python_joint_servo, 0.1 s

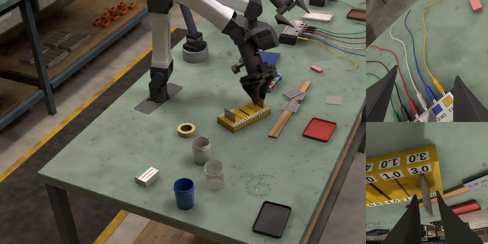R joints 23 5 119 31 110 35, 395 -197 47, 50 -17 -85, 30 95 -1, 25. L joints -33 -69 169 30 58 113, 285 299 106, 84 -9 -54, -44 -69 -57, 75. Camera 1141 -1483 1016, -52 63 -58, 80 60 -7
right.servo_j([0.399, 0.079, 2.083, 0.539, 1.928, 0.618])
right.gripper.move(0.025)
left.servo_j([-0.585, -1.204, 2.943, 0.526, 1.007, 1.978])
left.gripper.move(0.075)

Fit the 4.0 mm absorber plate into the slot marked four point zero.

right.servo_j([0.419, 0.061, 2.026, 0.625, 1.941, 0.642])
right.gripper.move(0.042)
